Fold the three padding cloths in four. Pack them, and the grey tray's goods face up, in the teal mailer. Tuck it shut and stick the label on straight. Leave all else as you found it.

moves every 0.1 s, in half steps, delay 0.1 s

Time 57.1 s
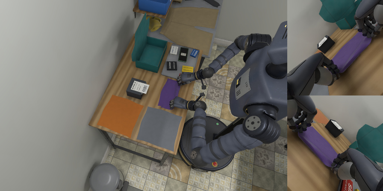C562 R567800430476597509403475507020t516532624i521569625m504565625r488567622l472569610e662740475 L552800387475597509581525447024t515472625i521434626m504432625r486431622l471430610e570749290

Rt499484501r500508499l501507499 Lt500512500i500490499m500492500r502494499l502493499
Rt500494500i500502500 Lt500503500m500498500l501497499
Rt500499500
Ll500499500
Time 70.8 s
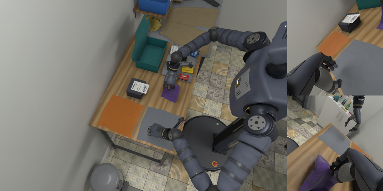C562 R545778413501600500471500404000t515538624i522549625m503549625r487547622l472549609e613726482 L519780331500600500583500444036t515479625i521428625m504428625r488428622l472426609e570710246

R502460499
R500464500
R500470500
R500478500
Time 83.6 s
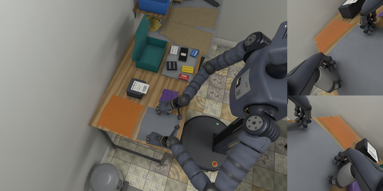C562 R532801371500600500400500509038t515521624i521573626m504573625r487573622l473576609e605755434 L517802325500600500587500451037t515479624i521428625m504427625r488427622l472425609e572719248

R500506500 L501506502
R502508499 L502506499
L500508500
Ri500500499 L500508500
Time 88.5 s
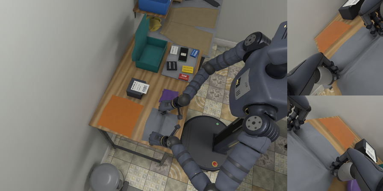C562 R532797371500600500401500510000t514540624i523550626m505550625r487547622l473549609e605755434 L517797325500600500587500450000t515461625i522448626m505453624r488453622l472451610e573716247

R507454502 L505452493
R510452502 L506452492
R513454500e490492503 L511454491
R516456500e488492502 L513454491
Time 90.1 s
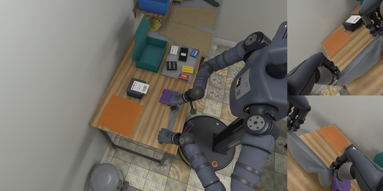C562 R544769367500600500401500510000t514540624i523550626m505550625r487547622l473549609e601753432 L529769321500600500587500450000t515461625i522448626m505453624r488453622l472451610e580700236

hold
hold
hold
hold
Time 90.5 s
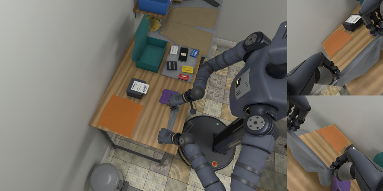C562 R544769368500600500401500510000t514540624i523550626m505550625r487547622l473549609e601753432 L529769321500600500587500450000t515461625i522448626m505453624r488453622l472451610e580700236

hold
hold
R501500504
hold
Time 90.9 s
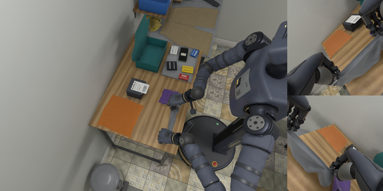C562 R544769368500600500401500510000t514540624i523550626m505550625r487547622l473549609e601753432 L529769321500600500587500450000t515461625i522448626m505453624r488453622l472451610e580700236

hold
hold
hold
hold
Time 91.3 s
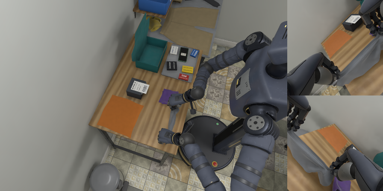C562 R544769368500600500401500510000t514540624i523550626m505550625r487547622l473549609e601753432 L529769321500600500587500450000t515461625i522448626m505453624r488453622l472451610e580700236

hold
hold
R495504504 L496504498497500500500
R491510505500500497500 L488508502497500497500
R482516507499500496500 L481514506
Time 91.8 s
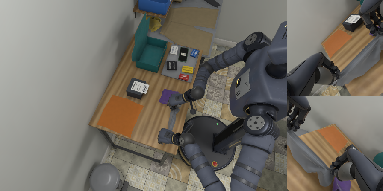C562 R543770368500600500401500510000t514540624i523550626m505550625r487547622l473549609e601753432 L529770322501600500587499450000t515461625i522448626m505453624r488453622l472451610e579701237

R475520508499500496500 L475520508497498497500
R471524509499500493500 L471524509498498494500
R469526510499500493500 L469526510496500493500
R467528510499500493500 L467526510496500493500
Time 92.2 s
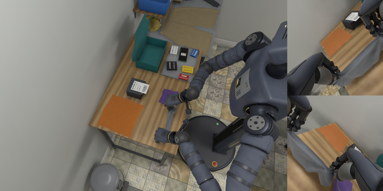C562 R537775369505600499401506510000t514540624i523550626m505550626r487547622l473549609e600752432 L523775324505600498587494451000t515461625i522448626m505453624r488453622l472451610e574706241

R465528511496500493500 L465528511498500494500
R465528511496500493500 L467528510498500494500e471512525
R466528513499500493500 L467528510496500493500e469514529
R468528512499500493500 L467526510496500493500
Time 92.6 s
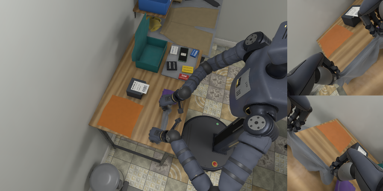C562 R531780371510599497401511510000t514540624i523550626m505550626r487547622l473549609e598751432 L516780326510599496586489451000t515461625i522448626m505454624r488453622l472451610e568710247

R468530512496500493500 L467528510499500493500
R466530513496500493500e486490502 L468528509499500493500
R466530513496500493500 L468530509498500494500
R468530512499500493500 L468530509496500493500
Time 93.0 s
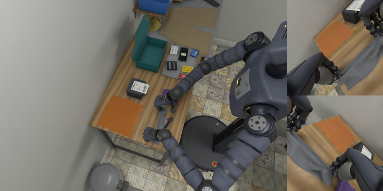C562 R524786373516599495402517510000t514541624i523550626m505550626r487547622l473549609e595749431 L510786328516599495586483451000t515461625i522448626m505454624r488453622l472451610e563714253

R468530512499500493500 L468530509496500493500
R468530512498500494500 L468530509498500494500
R468532512498500494500 L469530510498500494500
R468530512498500494500 L469528510498500494500
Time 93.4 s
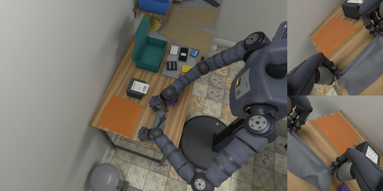C562 R517794376522597494403523510000t514541624i523550626m505550626r487547622l473549609e592747429 L502794330522597492584477451000t515461625i522448626m505454624r488453622l472451610e558717261

R468528512498500494500 L468528509499500496500
R471524512499500496500 L468522509499500496500
R472518510499500496500 L472516508
R477510507 L478510505499500498500
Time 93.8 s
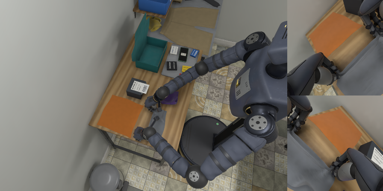C562 R510799378526596492404527509000t514541624i523550626m505550626r487547622l473549609e588744426 L496799332525596491583473451000t515461625i522448626m505454624r488453622l472451610e555720268

R484506506 L485506504499500498500
R491502505500500500500 L491500502
hold
hold
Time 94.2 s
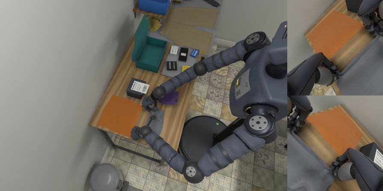C562 R508800379527596492404527509000t514541624i523550626m505550626r487547622l473549609e586743425 L494800333526596491583472452000t515461625i522448626m505454624r488453622l472451610e553721271

L500500500
Rt505532484i496480491
Rt504521490i497490495m500498497r499506501l498506502 Lt503477490i498512495m499498499r499494501l499494501
Rt502498498i499508500m499510499r499515501l498515502 Lt501501498i499493500m499486502r499484501l498483501
Rt501481500i499519500m499521500r500523500l499521501 Lt500519500i500482500m499475502r500473502l500476500
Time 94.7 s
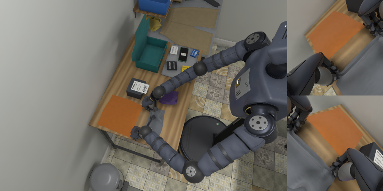C562 R508800379527596492404527509000t515541623i522555626m504556625r486557623l471559611e587743425 L494800333526596491583473452000t515460624i521445626m504445625r487442623l470440611e553721271

Rt501478501i499519500m500518500r500517500l501521499 Lt501523500i500479499m500478501r500483500l501482499
Ri499516499m500514500r501507499l502512499 Lt500519500m500487499r501492498l501492499
Rt500493500i500507499m500505500r501506499l501506499 Lt500507499i500493499m500494499r501496498l501495499
Lt500501500m500497500
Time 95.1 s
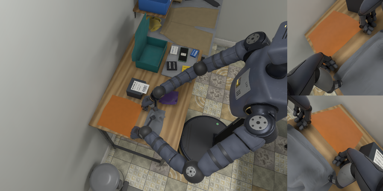C562 R508800379527596492404527509038t515520624i521573625m504573625r487570622l472575610e587743425 L493800333526596491583473452040t515481624i521426625m504427625r487428621l472426610e553721271

Lr500497500
Rr500501500
hold
hold
hold
Rt500501500
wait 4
R498484501 L500484500501500502500
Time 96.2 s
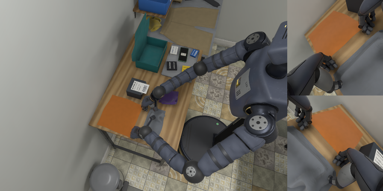C562 R508800379527596492404527509038t515521624i521573625m504573625r488574622l472576609e587743425 L494800333526596491583473452040t515481624i521426625m504426625r487425621l472424609e553721271

R497468500500500503500 L497468500503500503500
R496456501501500507500 L496456501504502505500
R500452503502498509500 L498454501505506506500e499476480
R502452506502494509500 L501462502504516507500
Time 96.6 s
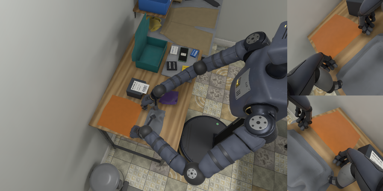C562 R507793379523597492403524509038t515521624i521573625m504573625r488574622l472576609e586743427 L493793333524597493583476450040t515481624i521426625m504426625r487425621l472424609e554717267

R504460507502492509500 L504474505505526509500
R508464512501492510500e505498530 L508480506506532508500
R513468515501492510500 L509482508506534508500
R517470520502492509500 L513484510506532508500
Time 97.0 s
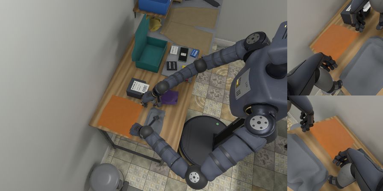C562 R508784381517598495402517504038t515521624i521573625m504573625r488574622l472576609e588743433 L494787334516598493573483434040t515481624i521426625m504426625r487425621l472424609e555715264

R519474523503490510500 L518488511506532508500
R523476527503490510500 L522490513508532506500
R529480531502492509500 L523490515509532508500
R533484535501492510500 L526492515508532509500
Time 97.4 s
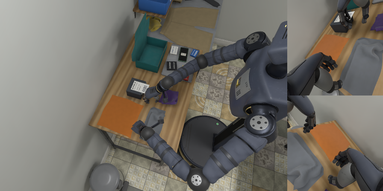C562 R513778387509600498400508497038t515521624i521573625m504573625r488574622l472576609e593744442 L498784337508600496553492416040t515481624i521426625m504426625r487425621l472424609e557714261

R537488537501492510500 L528494518506532508500
R537492537502492509500 L531496518505530506500
R536496533502492506500 L531498515505526506500
R529498525501494504500 L525500511504520505500
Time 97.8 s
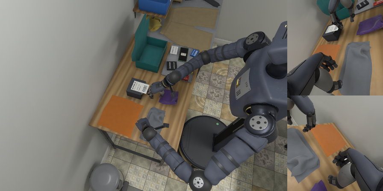C562 R521776395502600500400502491038t515521624i521573625m504573625r488574622l472576609e601746452 L504783341502600499534498406040t515481624i521426625m504426625r487425621l472424609e558715259

R520498517500496503500 L518500509503512503500
R511498509 L510500505501506502500
hold
hold
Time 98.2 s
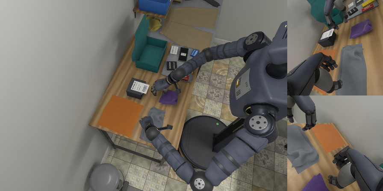C562 R524776397500600500401500489038t515521624i521573625m504573625r488574622l472576609e604746455 L506783342500600500528500404040t515481624i521426625m504426625r487425621l472424609e559715259

hold
L504500505500506500500t500501500i500499500m500499500r500499500l500499500
R500500500 L508500509500512500500
L512504514500518500500
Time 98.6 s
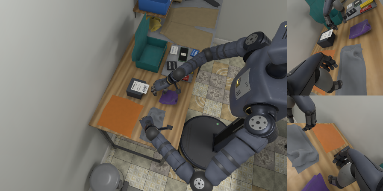C562 R524776397501600500401500489038t515521624i521573625m504573625r488574622l472576609e604746455 L507783343500600500522500402042t515481624i521425625m504425625r487425621l472423609e559716260

L516508518500524500500
L517512520500526500500
L514514517500526500500
R500500500 L511518517500526500500
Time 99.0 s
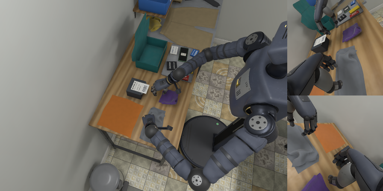C562 R524776397501600500401500489038t515521624i521573625m504573625r488574622l472576609e604746455 L510786347500600500506500400042t515482624i521425625m504425625r487424621l472423609e557718263

L510520515502526499500
L509522513500526500500
L506526513500526500500
L505536512500526500500e486514533
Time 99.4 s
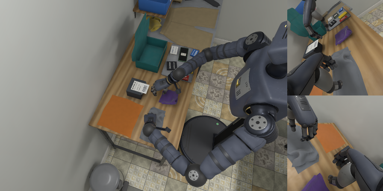C562 R524776397500600500401500489038t515521624i521573625m504573625r488574622l472576609e604746455 L512791350500600500486500401042t515482624i521425625m504425625r487424621l472423609e555722269

L503544510500524500500
L501542507500520500500
L501538504500514500500
R500500500501500502500 L501522502500508500500
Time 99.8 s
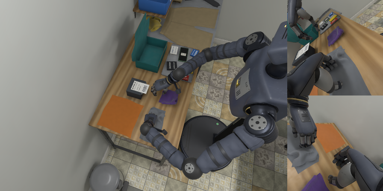C562 R524776397501600500401500489038t515521624i521573625m504573625r488574622l472576609e604746455 L512800351500600500471500404042t515482624i521425625m504425625r487424621l472423609e553725276

L503508500
hold
hold
L500502500
L500504500
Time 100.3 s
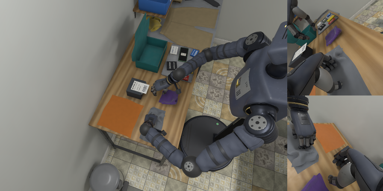C562 R524776397500600500401500489038t515521624i521573625m504573625r488574622l472576609e604746455 L513801352501600500470500405042t515482624i521425625m504425625r487424621l472423609e553726277

L500506500
L500508500
L500508500
L500510500
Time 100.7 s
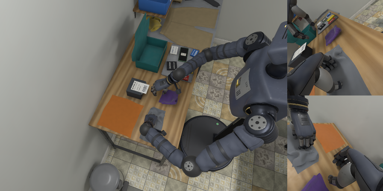C562 R524776397500600500401500489038t515521624i521573625m504573625r488574622l472576609e604746455 L513802352500600500470500405042t515482624i521425625m504425625r487424621l472423609e553726277

hold
hold
Lt500496500i500503500m500503500r500504500l500505500
Lt500495500i500504500m500504500r500505500
